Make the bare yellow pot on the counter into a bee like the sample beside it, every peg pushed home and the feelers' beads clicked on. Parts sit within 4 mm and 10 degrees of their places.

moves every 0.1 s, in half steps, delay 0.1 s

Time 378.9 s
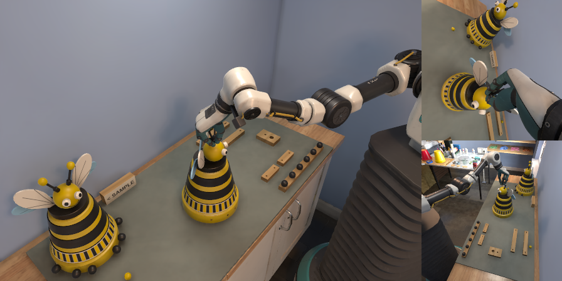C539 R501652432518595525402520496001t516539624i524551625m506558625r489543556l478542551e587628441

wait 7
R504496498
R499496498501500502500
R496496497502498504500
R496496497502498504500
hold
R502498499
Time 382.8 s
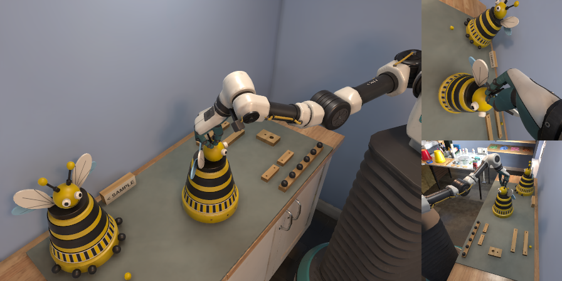C539 R500654433516595526402518495001t516538624i524551625m506558625r489543556l478542551e587630442

R504498498
R503502501
R504506503
R504510503
R502496499
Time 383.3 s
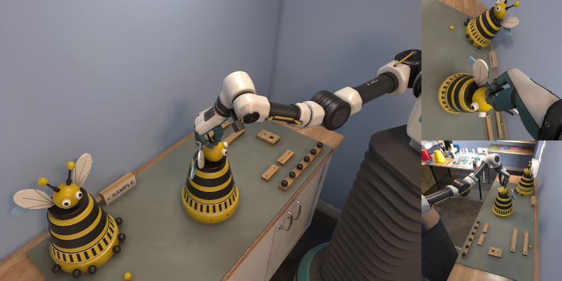C539 R500655433516595526402517495001t516538624i524551625m506558624r489543556l478542551e588631442

R502494499
hold
hold
hold
hold
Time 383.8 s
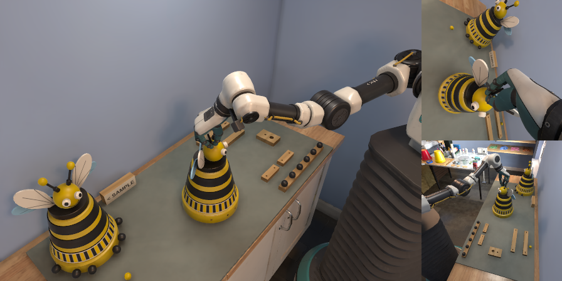C539 R500655433516595526402518495001t516538624i524551625m506558625r489543556l478542551e587631442

hold
hold
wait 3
R504500500501500502500
R505502502499500503500
R505506502
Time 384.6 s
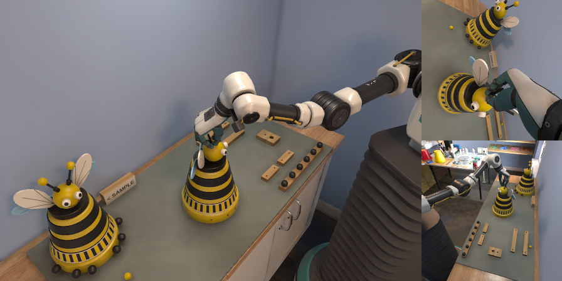C539 R500655433515595526402517495001t516538624i524551625m506558625r489543556l478542551e588632442

R504508505499498503500
hold
hold
R502496499
hold
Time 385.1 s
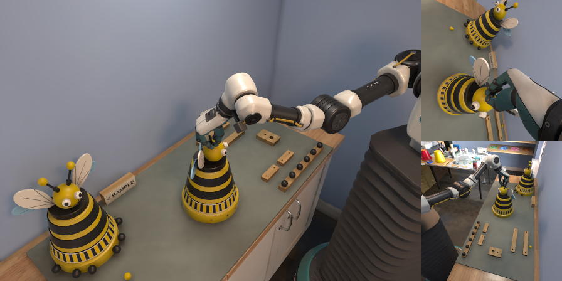C539 R500656433514596525401515494001t516538624i524551625m506557624r489543556l478542551e588634442

hold
hold
hold
Rm499490496
hold
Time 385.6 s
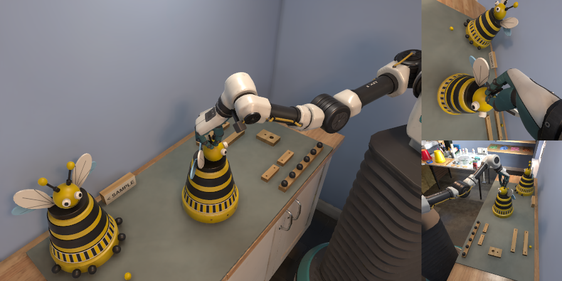C539 R500656433514596525401516494001t516538624i524551625m506557624r489543556l478542551e588634442

Rt499513496i499498500m500492497
R502498499499502498500t499505498i500499500m501497499
Rt500499500i500501500m501501500
Rt500497500i500503500m500503500
R504498500t500496500i500505500m500505500
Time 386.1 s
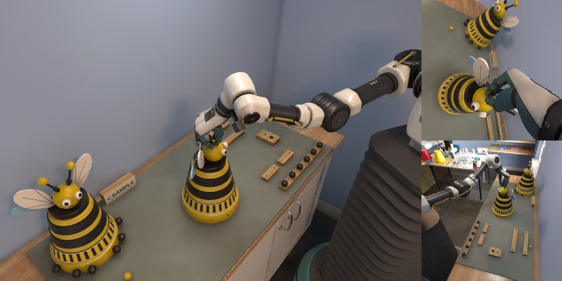C539 R500656433515596525402517495004t516536624i524552625m506558624r489543556l478542551e588633442

Rt500491500i502515500m500511501r500498504l500499503
Rt499491500i500514500m500512501r500499503
Rt499495500i499509500m500507501r500498507l501498506
Ri499502500m500499500r500500504
Rt500501500m500496500r500500504l500500503
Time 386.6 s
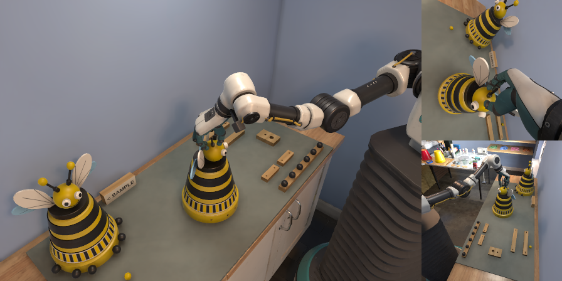C539 R500656434515596525402517495027t515527624i524567625m506570625r490541561l478540556e588633443

Rr500500502l500500502
Rr500500502
Rl501499502
Rr500500501l501500501
Rr500499501l501500501
R502482495
R499464489r500499501
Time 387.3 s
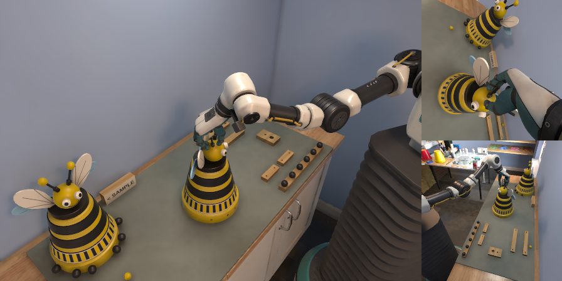C539 R500656433515596525402517495023t515528624i524566625m506566625r490541565l479539559e588633442

R498446486
R497442484
R498446486
R498456487
R501472493
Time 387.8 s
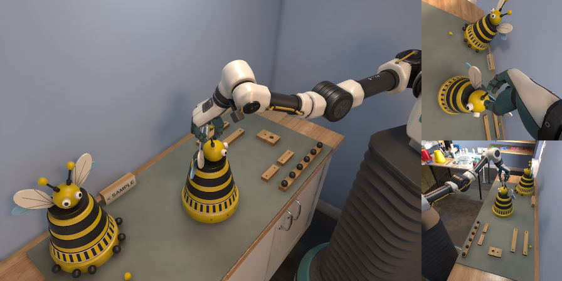C539 R498644430515596525402517495023t515528624i524566625m506566625r490540566l479539560e587618441

hold
hold
hold
hold
R504492522497500499500
R504484549492502497500
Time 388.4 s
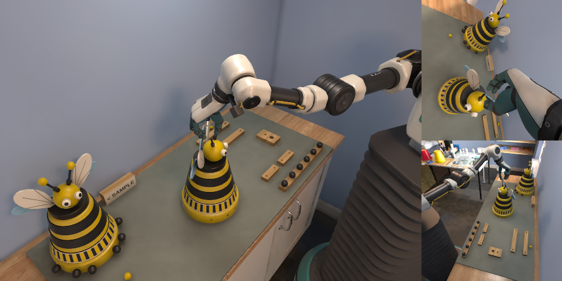C539 R498642430515596525402517495023t515528624i524566625m506566625r490540566l479539560e586617442

R508468578488506497500
R516454594483508497500
R526454605480508501500
R531466607480506501500
R534492608481504502500
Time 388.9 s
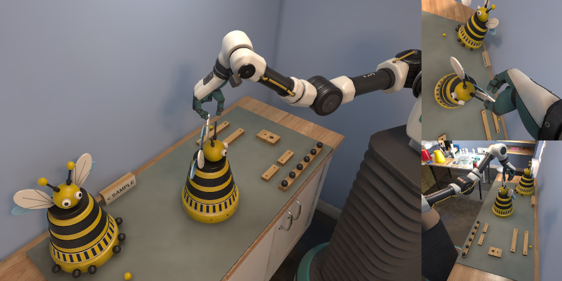C539 R501634451517598511402517498023t515528624i524566625m506566625r490540566l479539560e582627456

R531514607484502503500
R524540602490498502500
R514552595493494503500
R506560592496490502500
R501564590497490504500
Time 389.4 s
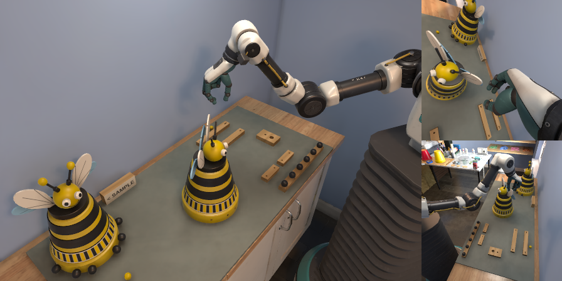C539 R506642477514599500401514495023t515528624i524566625m506566625r490540566l479539560e583644479

R493566588499490503500
R488566586499490503500
R482566588501490502500
R480564587502488504500
R478562588502488504500
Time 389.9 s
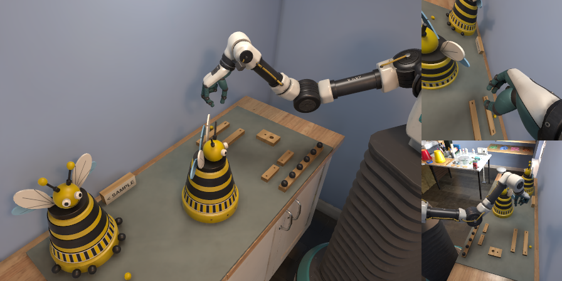C539 R503660500512599501402512485023t515528624i524566625m506566625r490540566l479539560e588650499

R476556589502490504500
R479548585502492504500
R481538576503492505500
R488526559
R495516540504496503500
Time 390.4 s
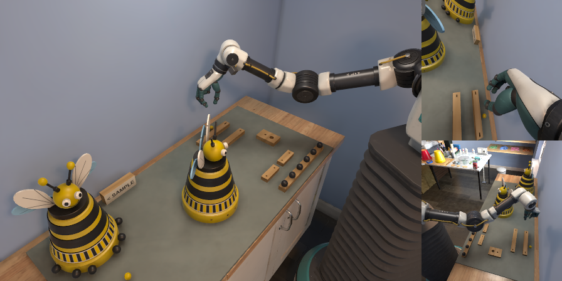C539 R496674522510599503403510477023t515528624i524566625m506566625r490540566l479539560e588645507

R501506520
hold
hold
hold
hold
hold
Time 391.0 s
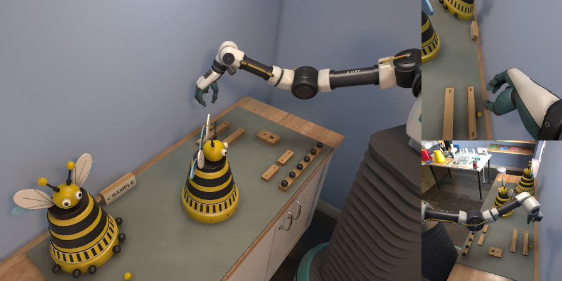C539 R496675526509599504403510476023t515528624i524566625m506566625r490540566l479539560e588644507

R505494496
hold
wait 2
R504500498
R504510498e498510501
R505528497e498530501
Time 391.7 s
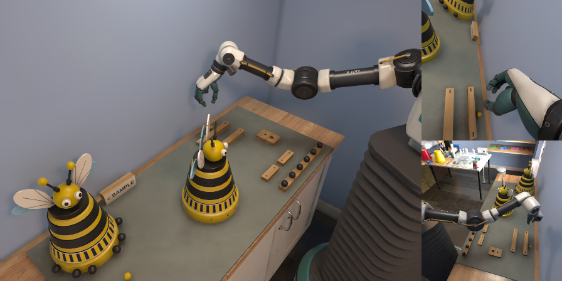C539 R496676526509600505403510476023t515528624i524566625m506566625r490540566l479539560e588644507

R505546497e499546503
R504550498e499548503
R504542498e497544504
R504536498e497542504
R504536498e497542504
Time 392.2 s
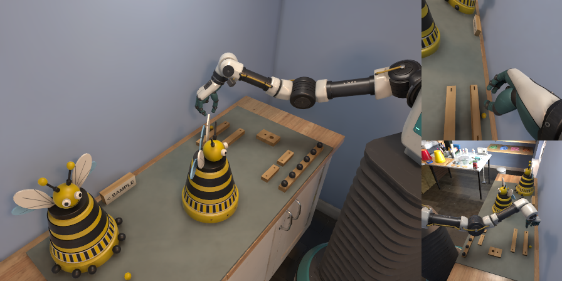C539 R496688526509599505403510476023t515528624i524566625m506566625r490540566l479539560e588655507

R504536500e497542504
R504536500e497544504
R504536498e497546504
R504530498e495544504
R504516498e495534504
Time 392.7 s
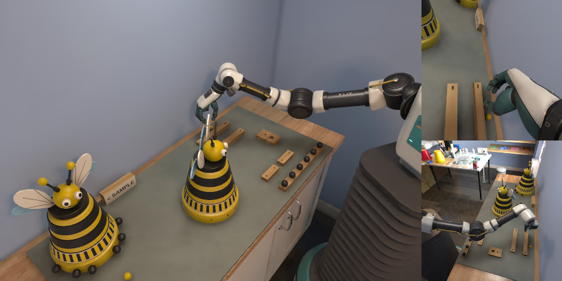C539 R496700526509599505403510476023t515528624i524566625m506566625r490540566l479539560e588670509

R505500497
R505492497
hold
hold
hold
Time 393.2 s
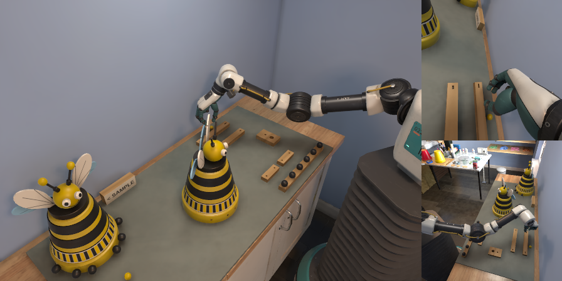C539 R496700526509600505403510476023t515528624i524566625m506566625r490540566l479539560e588672509

hold
hold
hold
R508506516501498502500t500496500i500504500m500504500
R513516536503496505500
R519530559504490509500t500496500i500504500
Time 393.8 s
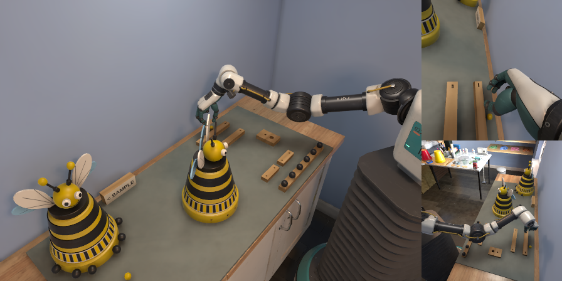C539 R497702529508600505404509475029t515525625i524569625m506569625r490540566l479539560e589673511

R523538571507486514500
R518542575503488516500
R511540566500494513500
R506534546498498510500
R504526527499498507500
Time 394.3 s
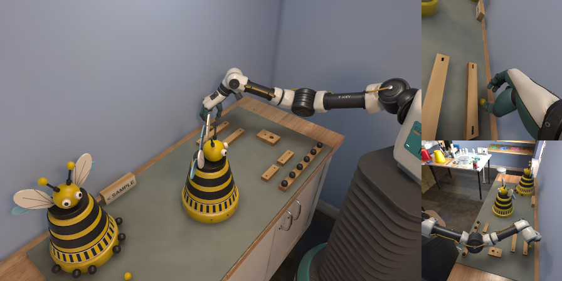C539 R499711545497600508405500468032t515523624i524570625m506570625r490540566l479539560e596675522

R503514512
hold
hold
R505496497
hold
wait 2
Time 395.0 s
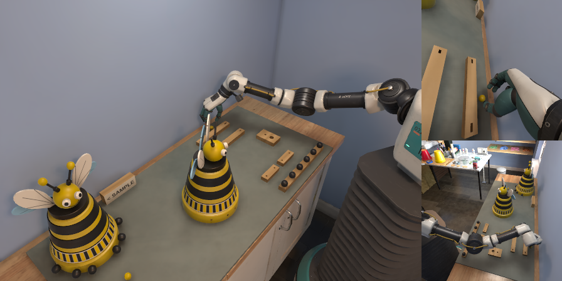C539 R499715548495600507406497467032t515523624i524570625m506570625r490540566l479539560e597674523

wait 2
R504512498
R503530501
R503536501
R502532499
R504528498
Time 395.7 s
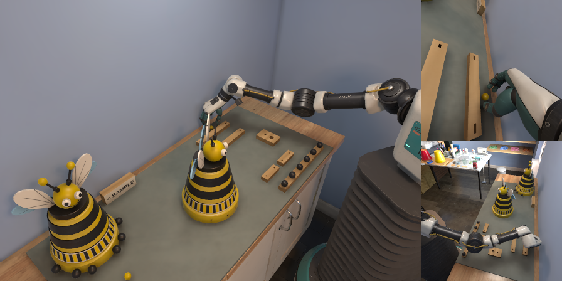C539 R499721548495600507406497467032t515523624i524570625m506570625r490540566l479539560e596675521

R504524498
R504512500
hold
R505498497
Rt500506500i500495500m500495500
hold
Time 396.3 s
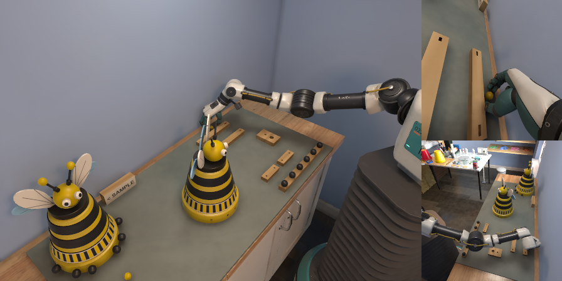C539 R498725548495600507406497467032t515523624i524570625m506570625r490540566l479539560e595675519

Rt500506500i500494500
Rt500506500i500494500m500495500
Rt500505500i500494500m500495500
Rt500506500i500494500m500495500
Rt500506500i500494500m500495500
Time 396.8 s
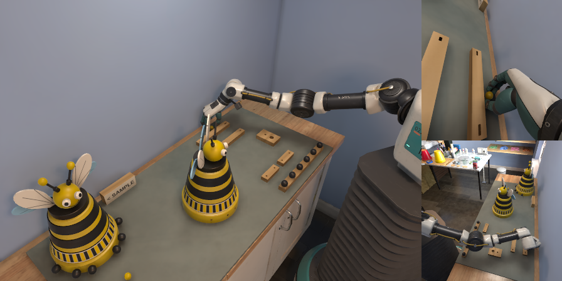C539 R498725549495600507406498467017t515529625i524561626m506562625r490540566l479539560e594674519

Rt500502499i499499499m500495500
Rt500505499i499497499m500499500
Rt501510497i499495498m500498498r500500499l500500499
Rt501514497i499494499m500497498r500500497l500500497
Rl501500497
